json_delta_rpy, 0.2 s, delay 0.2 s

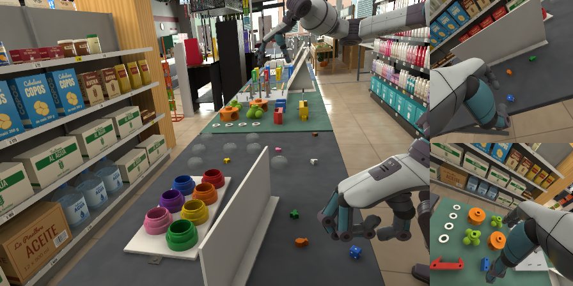R 763 58 272, 0 0 -100, 100 0 0, 119, tips 21 -14 152, 30 130 154, 6 130 155. L 229 880 47, 1 0 -100, -87 -50 0, 24, tips 24 -27 133, 25 -90 135, 8 -54 93. Base. Camera 179 1320 402, 58 -73 -35, -80 -58 -12

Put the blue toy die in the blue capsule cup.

{"left": {"grip": 0.21}}
